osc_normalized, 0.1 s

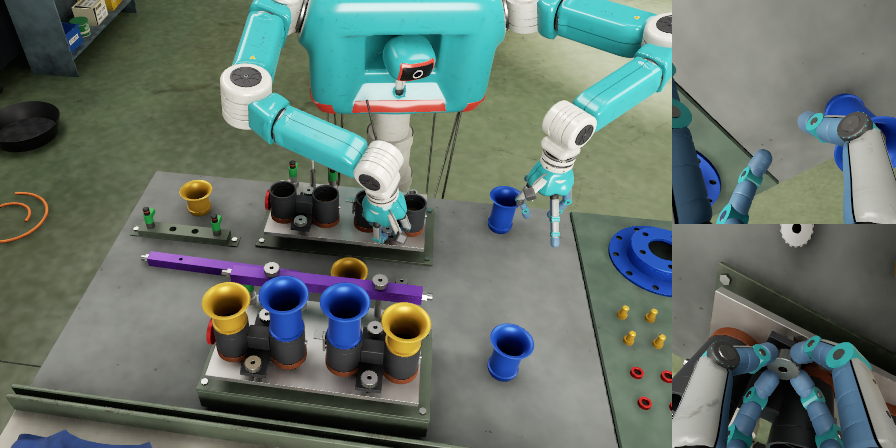R 463 -57 87, -27 16 -95, -49 -87 -1, 19, tips 0 -16 122, 16 0 122, 0 17 122, -15 0 120. L 450 251 111, -1 0 -100, 0 -100 0, 34, tips 0 24 123, 96 0 109, 0 -23 123, -96 0 109. Base. Camera 1316 -193 916, -72 3 -69, 3 100 0

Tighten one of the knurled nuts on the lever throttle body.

[0.000, 0.000, 0.000, 0.000, 0.000, 0.000, 0.92, 0.000, -0.124, 0.118, 0.155, 0.000, 0.174, 0.000, 0.162, 0.187, -0.151, 0.000, 0.156, 0.000, 0.000, 0.000, 0.000, 0.000, 0.000, 0.46, 0.000, 0.000, 0.000, 0.000, 0.000, 0.000, 0.000, 0.000, 0.000, 0.000, 0.000, 0.000, 0.000, 0.000, 0.000]
